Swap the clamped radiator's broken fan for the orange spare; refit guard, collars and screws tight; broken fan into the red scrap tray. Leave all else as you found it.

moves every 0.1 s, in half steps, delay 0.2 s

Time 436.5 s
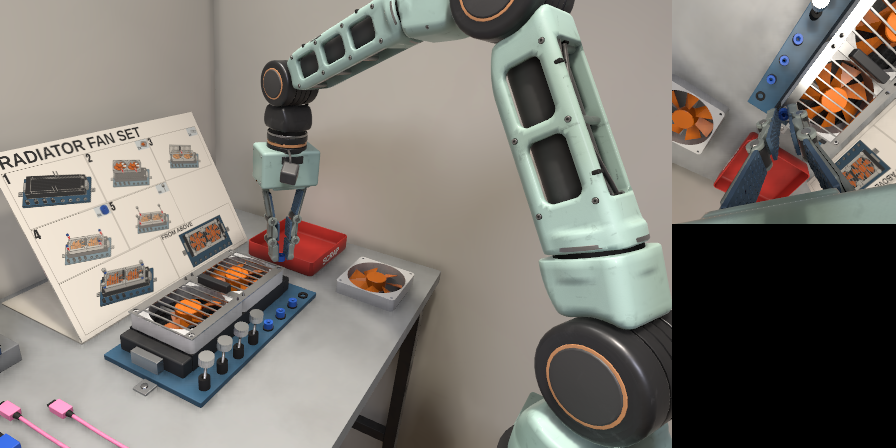C524 R483597443500600501408500460013e539494384

R541508502
R527518503
R513536501
R504548500
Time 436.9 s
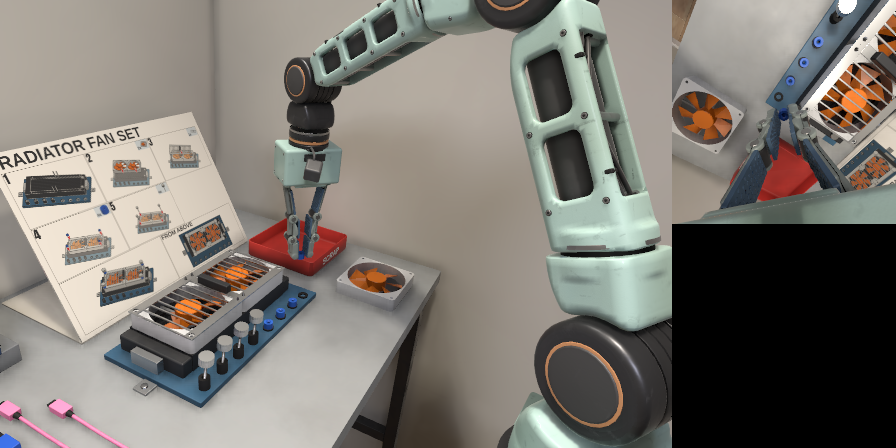C524 R492597444499600501408500460013e544491382

R500552500
R500550500e494514524
R500546500
R500538500
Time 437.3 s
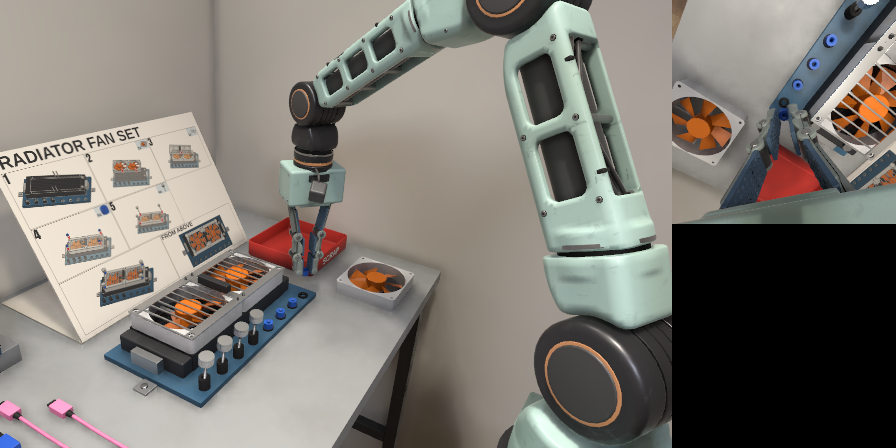C524 R493606444500600501408500460013e542493385

R499520498500500500500
R500506500
R500500500
hold
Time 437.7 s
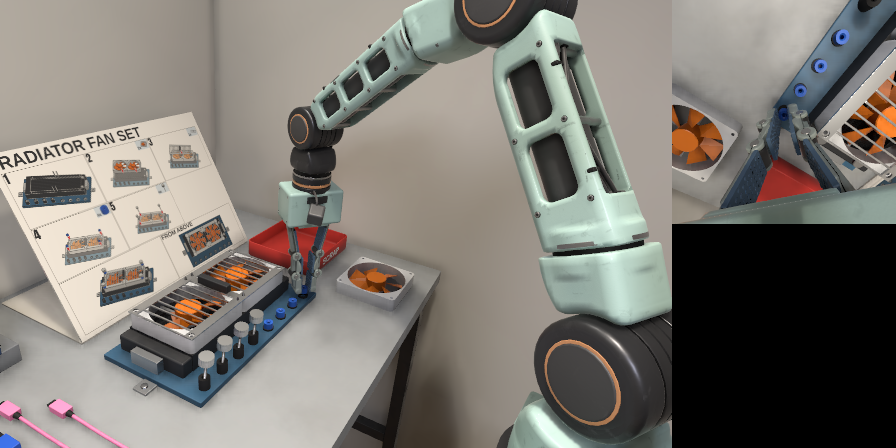C524 R493614444500600501408500460013e541495388

R500500500
R500506500
R500510500
R500508500
hold
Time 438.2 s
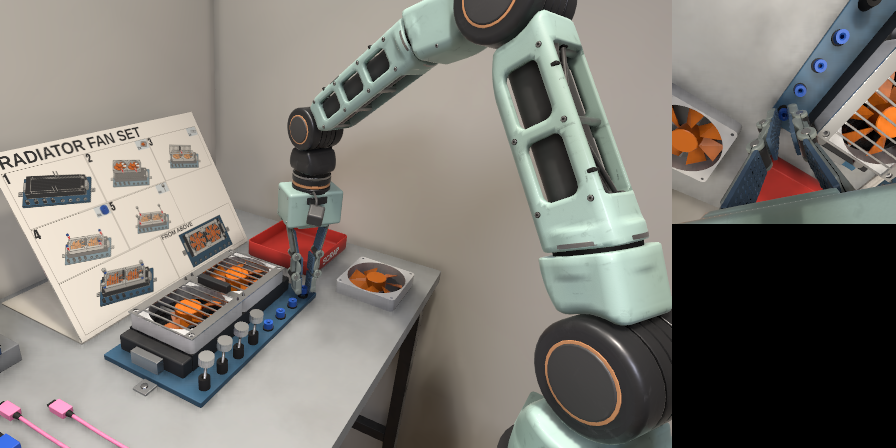C524 R493615444500600501408500460013e541496388

hold
hold
R500500500500500500516
hold
hold
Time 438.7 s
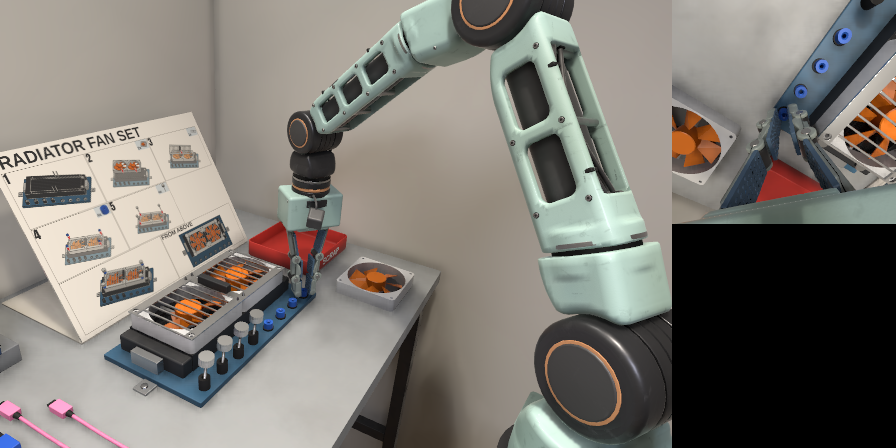C524 R493616444500600501408500460013e541496389

hold
hold
hold
R500486500
R500464500
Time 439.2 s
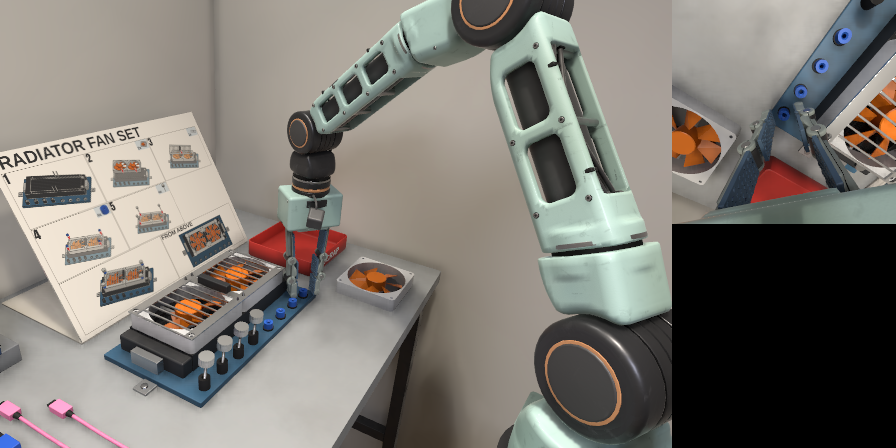C524 R493616444500600501408500460030e541496389

R500438500
R500420500
R497424499
R492448495500496500500
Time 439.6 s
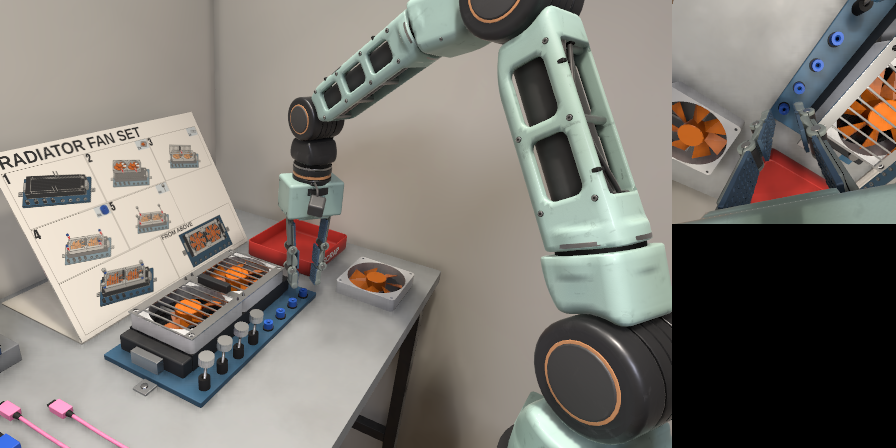C524 R493608444500600501408500460030e542494386

R479470489500488500500
R462486478497478499500
R441494469499468498500
R424500458500458500500
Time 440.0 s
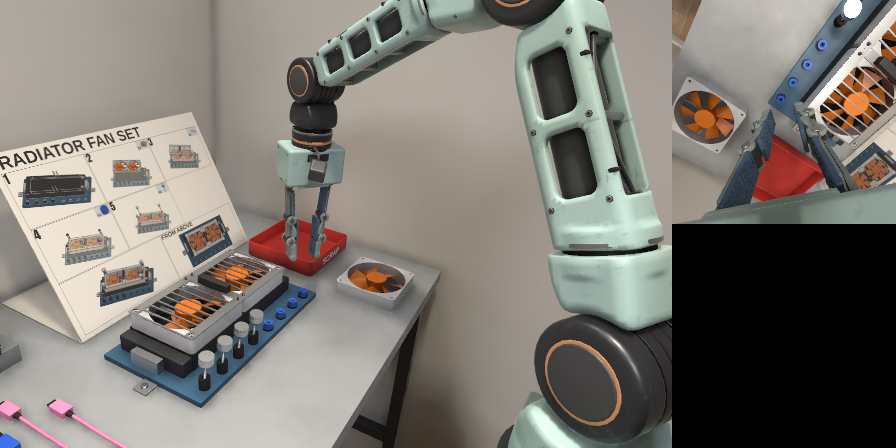C524 R491596442500600501410500456030e544490381

R411500450500452500500
R411500450500450500500
R414502453500452500500
R427502459501458502500
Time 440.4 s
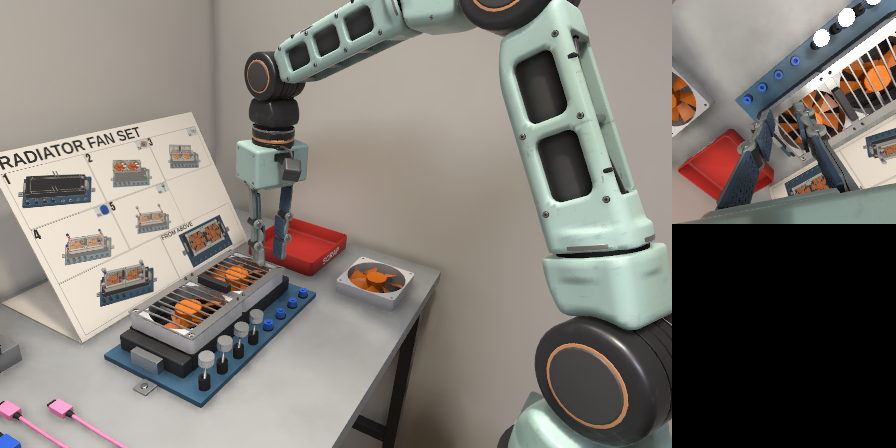C524 R475595434500600501427501432030e538493382

R446506469501470502500
R468512482500482500500
R484514491498492501500
hold
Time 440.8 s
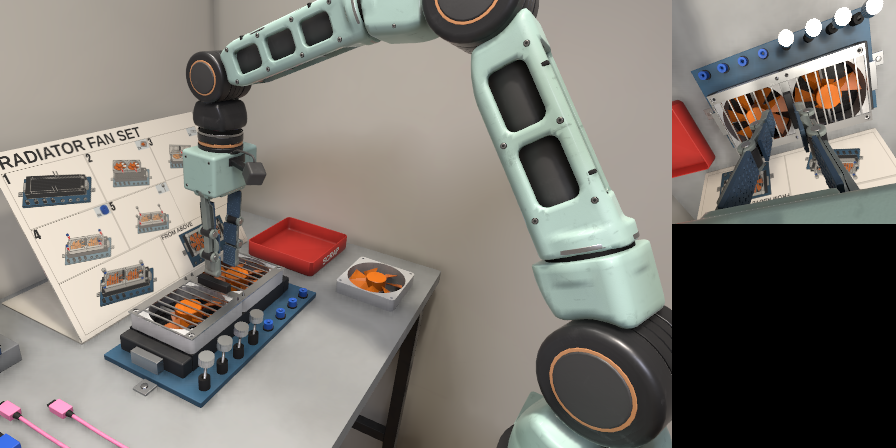C524 R459595425500600501452501412030e531497383

R500502500501500502500
hold
hold
R503510501
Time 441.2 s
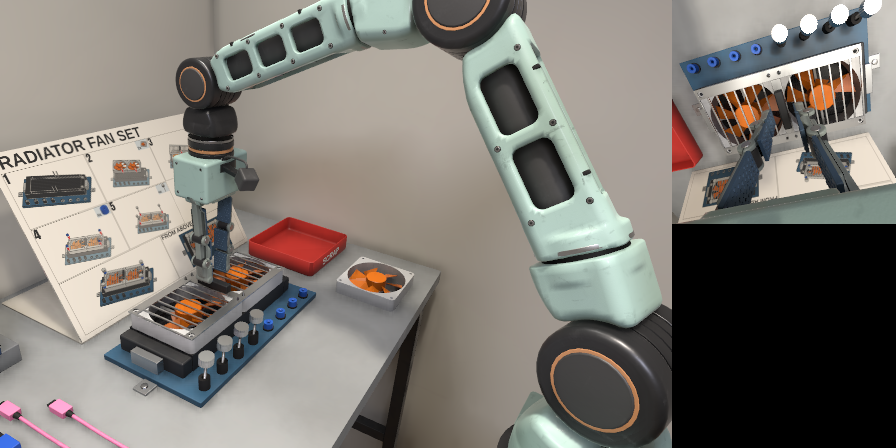C524 R457597424500600501455501411030e529498383

R503520501
R501524502
R500520500
R500512500
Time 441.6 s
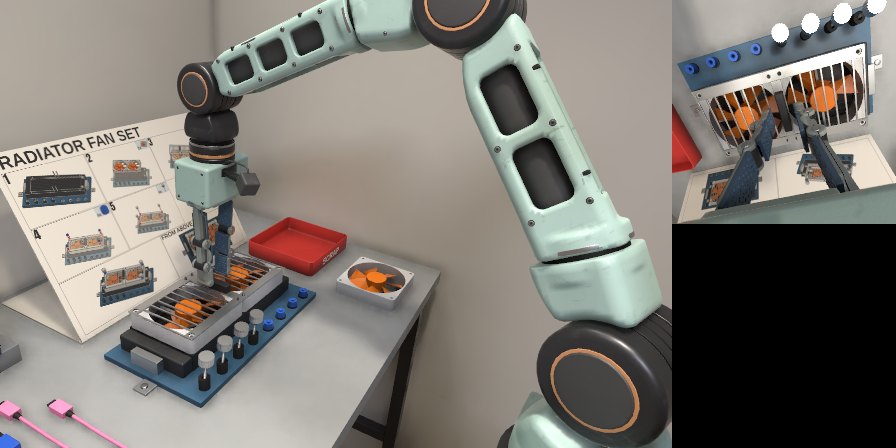C524 R457599424500600501455501411030e529498384

hold
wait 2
R500500500500500500477
hold
hold
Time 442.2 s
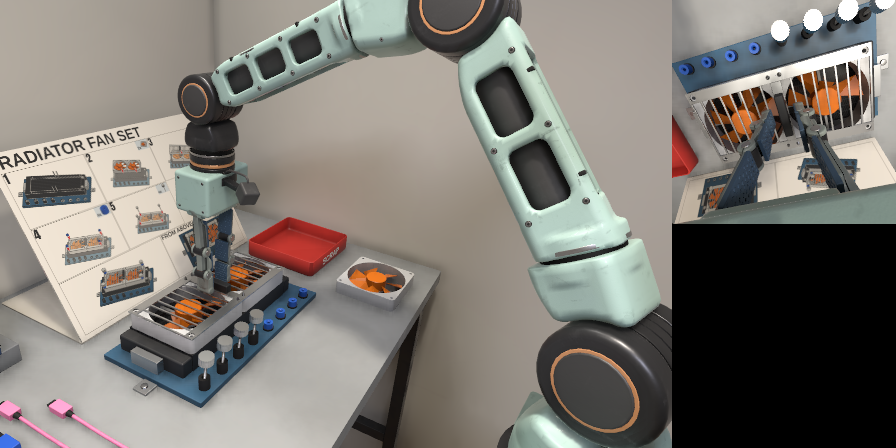C524 R457602424500600501455501411030e528499384

hold
hold
hold
hold
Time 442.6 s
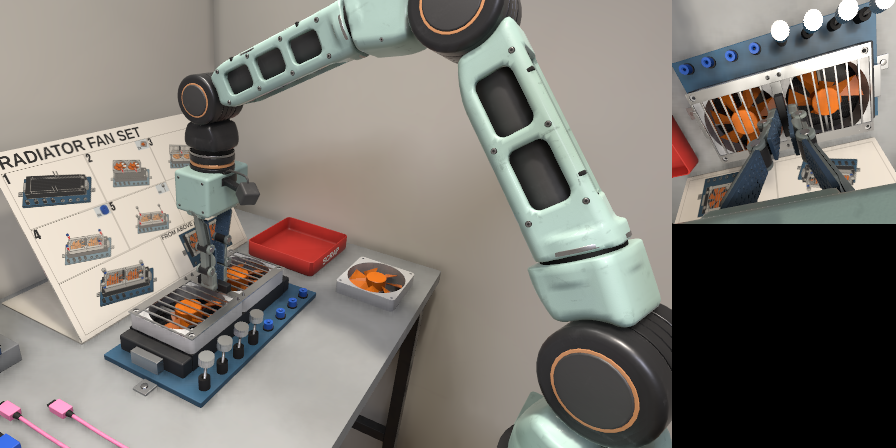C524 R457602424500600501455501411011e528499384

hold
R500492500
R500482500
R504472499
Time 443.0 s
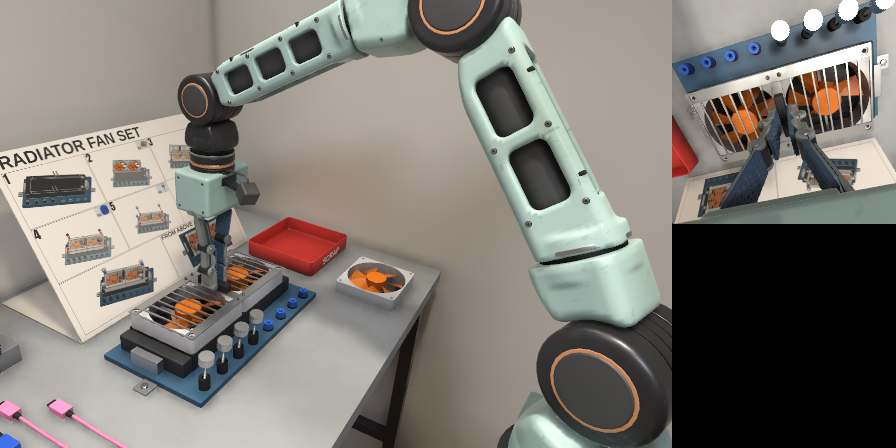C524 R457602424500600501455501411011e528499384

R509466496
R526472488e527480488
R547486476
R568494466
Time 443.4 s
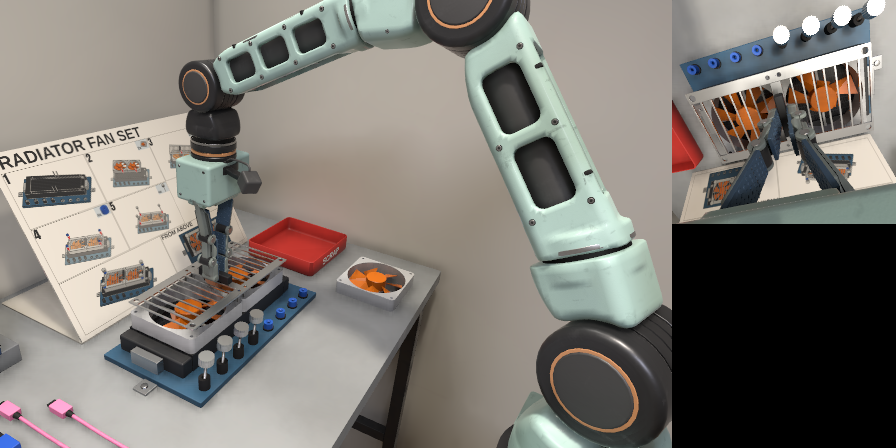C524 R458597424500600501455501411011e530497383

R584498456
R595500451
R597498451
R590500455497500499504
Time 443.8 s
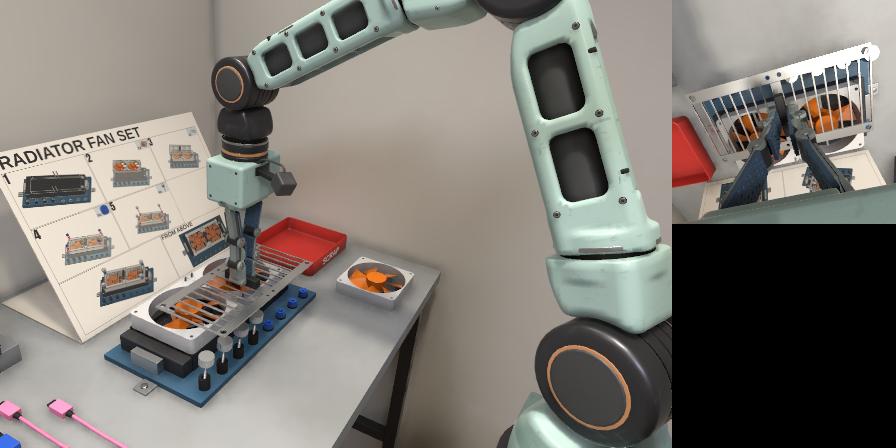C524 R472595417499600501455501411011e541488375

R578504462
R560516471499500496500
R541530478
R523550487
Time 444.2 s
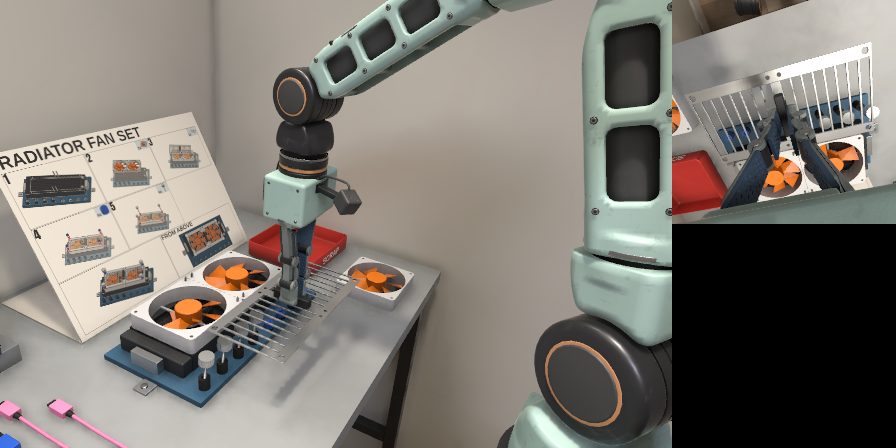C524 R492596407498600501455500411011e553481360

R509568496
R502572499
R500560500
R500538500
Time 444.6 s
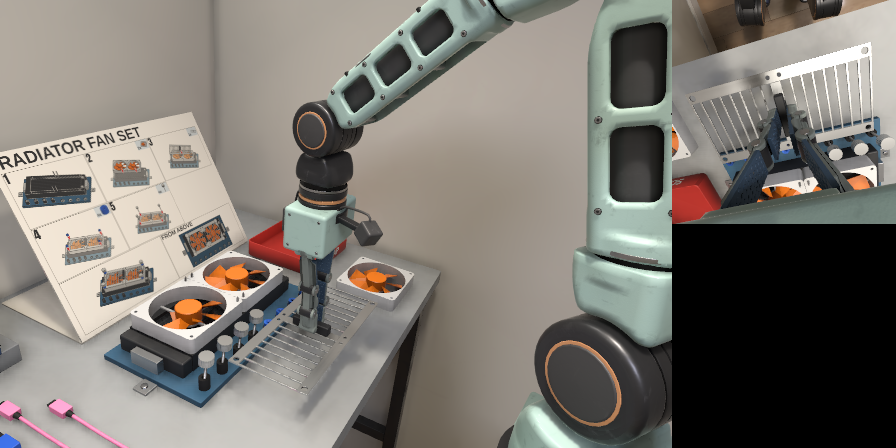C524 R498606404500600500455500411011e552482362

R500514500
hold
hold
hold
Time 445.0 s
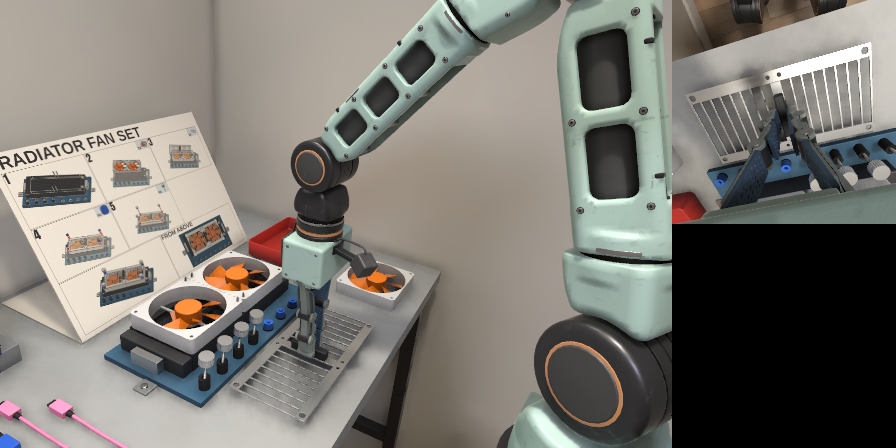C524 R498616404500600501455500411011e549484368

R500506500
R500514500
R500516500
R500512500
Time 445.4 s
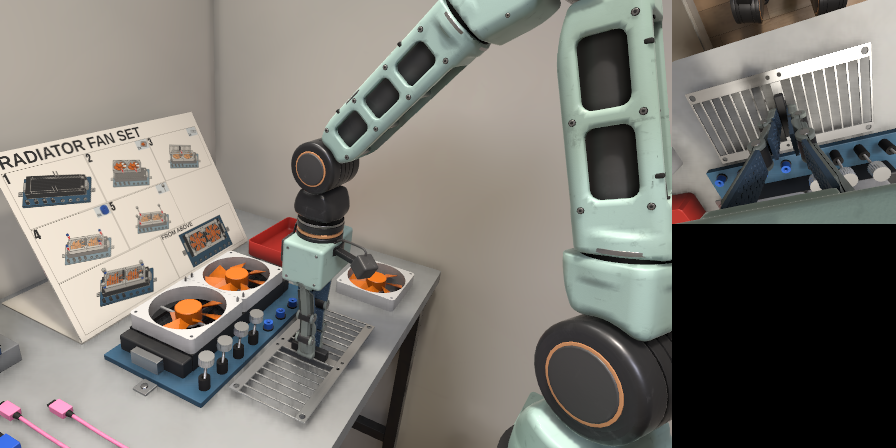C524 R498616404500600501455501411011e549484368

R500508500
hold
hold
R500500500500500500540
R500500500500500500540
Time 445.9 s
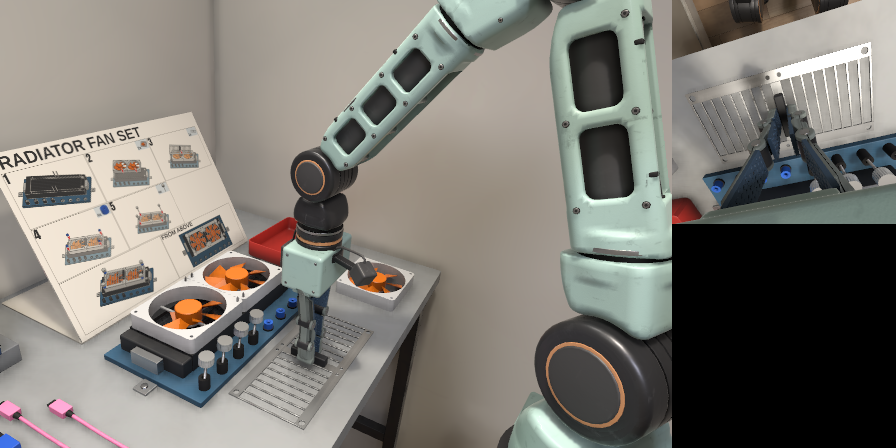C524 R498618404500600501455501411011e547485369

R500498500500500500540
R500496500500500500540
R500496500501500502540
R500494500500500500540
